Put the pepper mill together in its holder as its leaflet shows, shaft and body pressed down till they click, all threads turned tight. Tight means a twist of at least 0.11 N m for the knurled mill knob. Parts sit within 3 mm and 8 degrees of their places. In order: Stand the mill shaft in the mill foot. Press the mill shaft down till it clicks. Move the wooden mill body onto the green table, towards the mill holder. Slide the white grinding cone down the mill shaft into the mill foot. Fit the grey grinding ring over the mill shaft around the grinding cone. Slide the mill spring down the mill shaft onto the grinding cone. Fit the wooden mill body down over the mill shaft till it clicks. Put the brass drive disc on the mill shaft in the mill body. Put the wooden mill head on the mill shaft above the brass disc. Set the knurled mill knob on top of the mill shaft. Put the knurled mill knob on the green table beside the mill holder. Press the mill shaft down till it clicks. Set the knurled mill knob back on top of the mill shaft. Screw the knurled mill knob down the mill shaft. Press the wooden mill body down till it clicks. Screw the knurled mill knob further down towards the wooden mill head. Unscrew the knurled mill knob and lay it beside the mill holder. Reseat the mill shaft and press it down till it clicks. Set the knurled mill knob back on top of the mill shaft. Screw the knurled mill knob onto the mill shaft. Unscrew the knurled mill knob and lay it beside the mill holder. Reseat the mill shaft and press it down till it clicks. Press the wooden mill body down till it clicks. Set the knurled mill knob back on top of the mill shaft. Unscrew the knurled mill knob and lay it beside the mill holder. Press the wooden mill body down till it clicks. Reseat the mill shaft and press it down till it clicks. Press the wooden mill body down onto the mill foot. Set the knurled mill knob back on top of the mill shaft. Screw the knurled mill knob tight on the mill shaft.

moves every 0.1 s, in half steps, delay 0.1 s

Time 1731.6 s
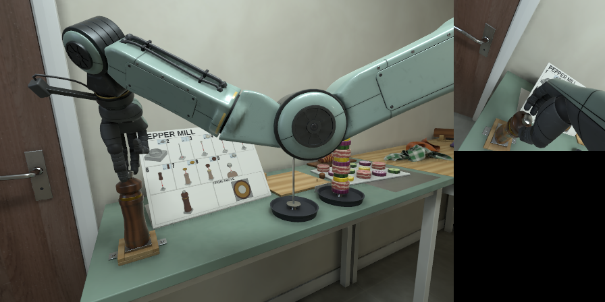C511 R440531371500600500470500595037t519528649i531584650m508584650r487548579e531513337

R501502502498424501500
R503502503498420501500
R503500503498418501500
R501500502498416501500
R501500502497416500500
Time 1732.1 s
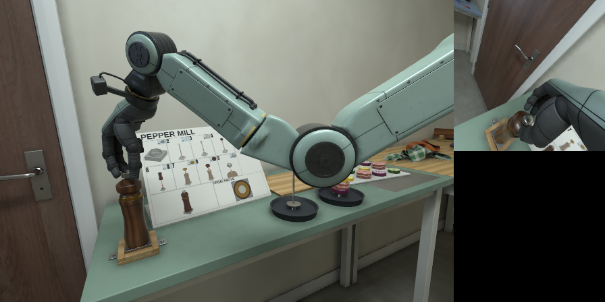C511 R441532371500600501417500556037t519528649i531584650m508584650r487548579e538523345

R501502502497416500500
R500502503497416500500
R500500503497418500500
R500498503496422501500
R500500500496430501500
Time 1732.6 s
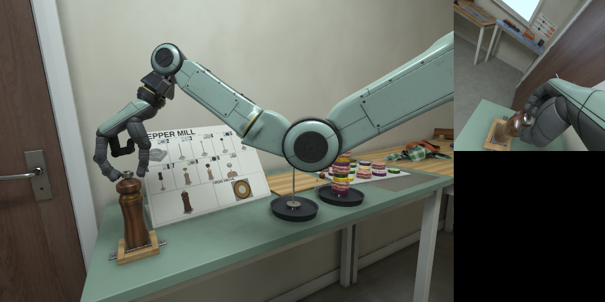C511 R441532372500600501402501478037t519528649i531584650m508584650r487548579e538518358

R500500500497434500500
R501500502499440498500
R501500502497446500500
R500498500498460501500
R500498500500482500500
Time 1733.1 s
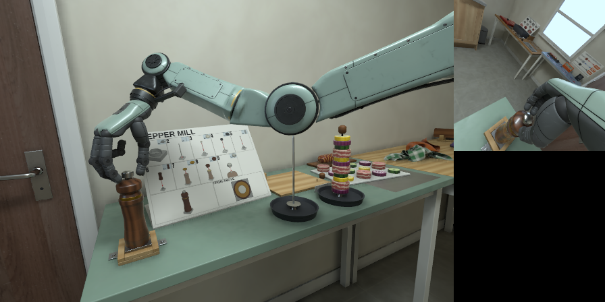C511 R441532372500600500433500425037t519528649i531584650m508584650r487548579e533501366

R502500499500496500500
R502500499
hold
hold
hold
hold
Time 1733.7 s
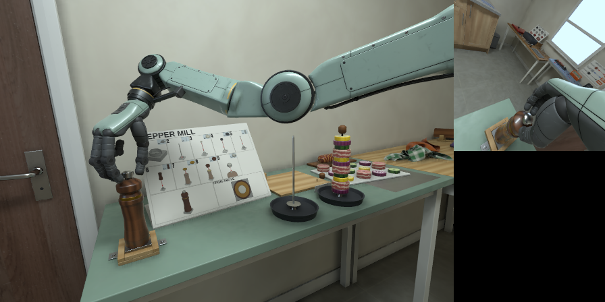C511 R441532372500600500440500420037t519528649i531584650m508584650r487548579e532497367

hold
hold
R498502501
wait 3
Rt500503500i500497500m500496500
Rt500502500i500499500m500499500
Rt500503499m500498499r500500499
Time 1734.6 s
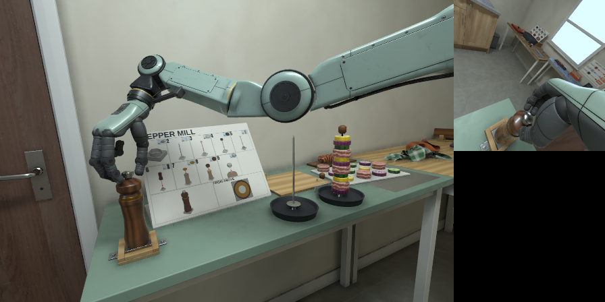C511 R440532372500600500440500420033t520531649i531582650m508582650r487548579e531497367

Rt500502500i500498500m500498500r500500501
R503500500i500499500m500498500r500500501
Rt500501500r500500499
R500500500t500501500i500498500r500501500
Rt500502500i500499500m500498500r500500499
Rt499500500m500499500r500500501
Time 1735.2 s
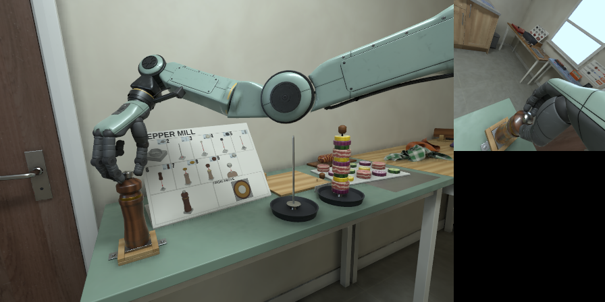C511 R441532372500600500440500420027t520533649i531580650m508579650r487549579e532497367

Ri500499500
Rm500501500
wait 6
Rt501501500m500499500r500500499
Rr500499500
Rr500500499
Rt500501500
hold
Rr500500499
Rr500500501
Rm500499500r500500501
Rt500502500i500498500m500498500
Rt500501500i500499500m500499500
Rr500500499
Rt500501500i500498500m500499500r500500501
Ri500499500r500500499
hold
Rr500500501
Ri500499500r500500501
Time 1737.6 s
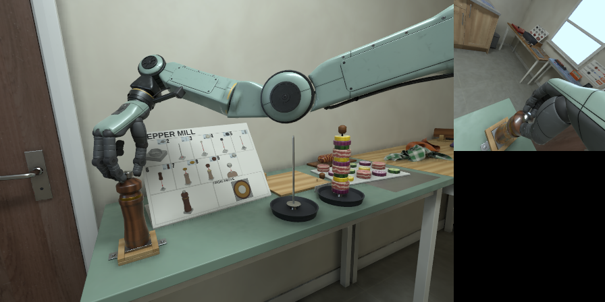C511 R441532372500600500440500420022t520536649i531576650m508576650r487548580e532497367

hold
hold
Rt500502500i500498500m500498500
Rt500501500i500499500m500499500r500500499
hold
Rt500501500m500499500r500500498
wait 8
Rt500502499m500499499r500500499
Rt500503499i500498499m500498499
Rr500500498
Ri500498500
hold
hold
hold
Rt500504499r500501499
Rt500505499i499498499m500498499r500501498
R500498500r500501497
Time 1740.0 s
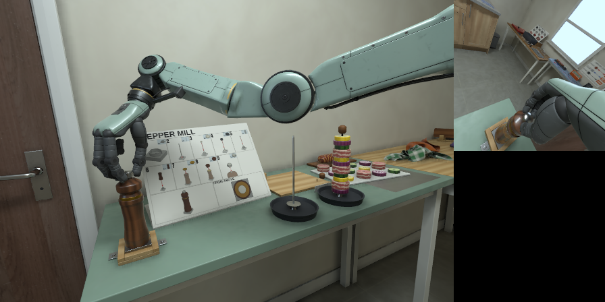C511 R441532372500600500440500420019t520537648i531575650m508575650r487549575e532497367

hold
Rr500500498
R500496500
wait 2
Rt500506498i500497499m500497499r500501499
Rt500508498i500496499r500501498
R500496500r500501497
Rr500501497
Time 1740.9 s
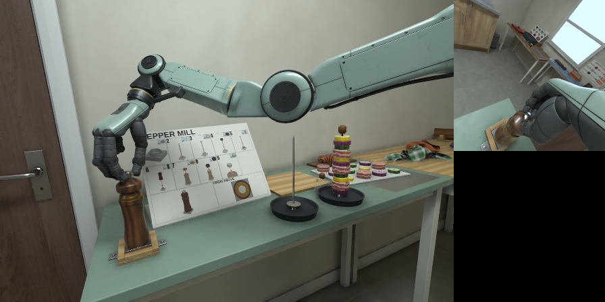C511 R441532372500600500440500420018t520538648i531575650m508574649r487550571e531497367

Ri499496499
Rm500496499
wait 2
R500494500t501513497i499493498m499494498
Rt501519494i498490497m499492496
R503494500m499491496
R503492500t501519494i498489497
R500490500m500491496r500500499
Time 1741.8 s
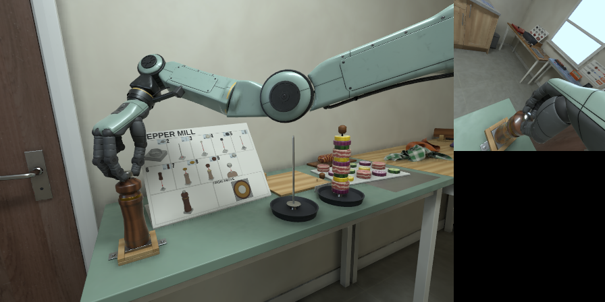C511 R441532372500600500440500420016t520539648i530574650m508573650r487551568e532497367

R500490500
hold
hold
hold
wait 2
R502492499500510500500
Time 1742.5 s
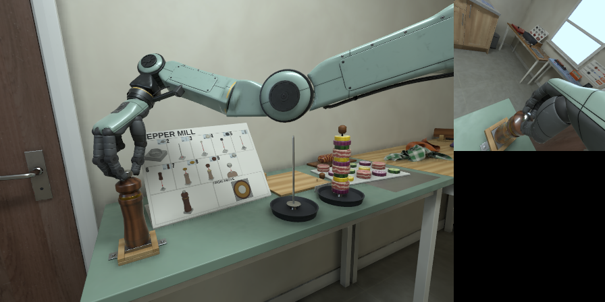C511 R440531372500600500440500420016t520539648i531574650m508573650r487551567e531496367

R502492499500518500500
R503494500500518500500
R503494500500514500500
R502494499500508500500
R502494499
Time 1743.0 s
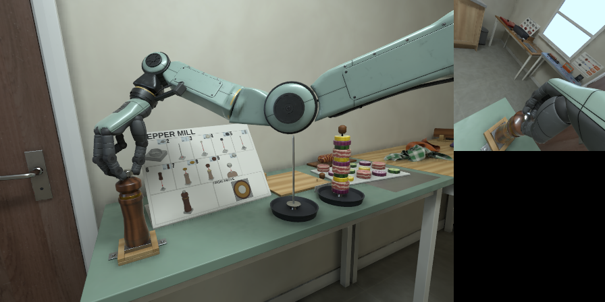C511 R441531372500600500430500429016t519539648i531573650m508574650r487551567e533502366

hold
hold
R503494500500510500500
R502494499500518500500
R502494499501518502500
R502492499501514502500t505519494
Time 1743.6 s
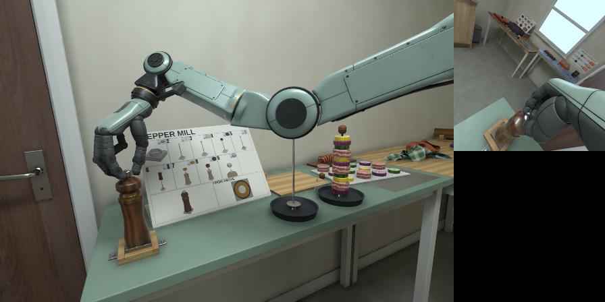C511 R441531372500600499425500434016t518539648i530573650m508574650r487551567e534505365

R502494499500508500500
hold
hold
R503494500500504500500t507526491i498488496m499487495
R503494500500510500500t507527490i498487495m499486494
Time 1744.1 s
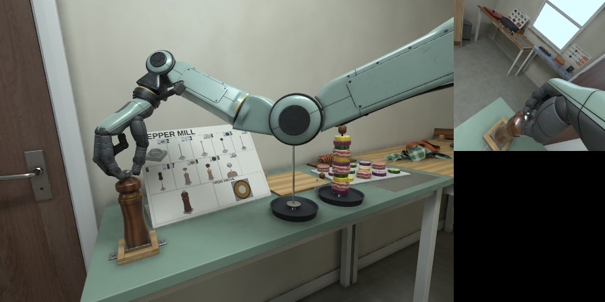C511 R441531372500600500420500440016t518539648i530573650m508574650r487551567e535508364

R500494500500514500500t507528490
R502494499500516500500i498486495
R502492499500514500500
R502494499500510500500
R503494500501506502500
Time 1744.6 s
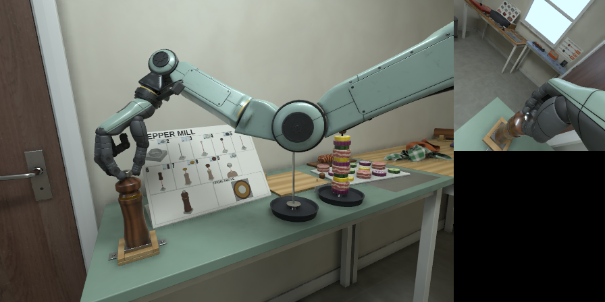C511 R440531372500600499413500450015t517539648i531572650m508574650r487551567e536512363

Rt509527490i497487495
hold
hold
R502494499500508500500
R502494499500514500500
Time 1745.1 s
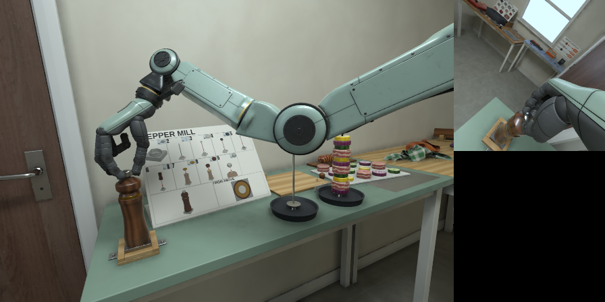C511 R441531372500600500412499452015t518539648i531572650m508574650r487551567e537513362

R502494499500516500500
R502492499500516500500
Rt510528490
R501494502500504500500
hold
